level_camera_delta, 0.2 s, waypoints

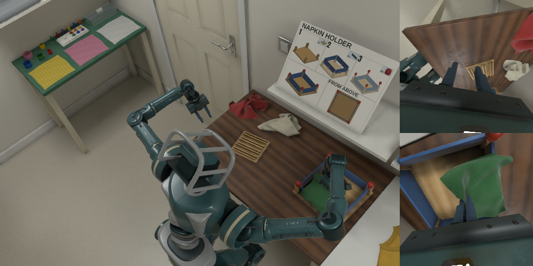R 368 1503 810, 0 100 0, -78 0 -63, 3. L -180 1467 1251, 33 91 -26, 89 -20 41, 40. Base. Camera 2369, -11 78 61, 99 14 0

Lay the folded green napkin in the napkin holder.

R509512507500500500497 L500500500
